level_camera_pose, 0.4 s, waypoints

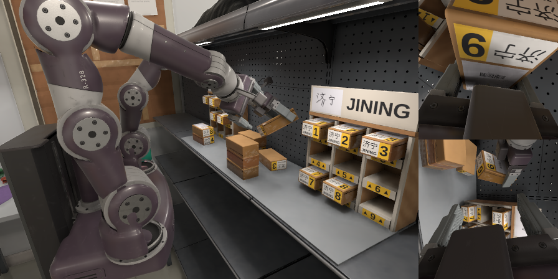R 115 138 679, 51 54 67, 40 -84 37, 91. L 266 216 842, 78 60 -17, -11 39 92, 73. Base. Camera 423, -2 31 95, 100 6 0
R529535420551554567540416537091 L566554460578560483489539592073 B500500500

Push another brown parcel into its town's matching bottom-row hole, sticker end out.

R522535422545555570548419533091 L552550457583556509446573542069
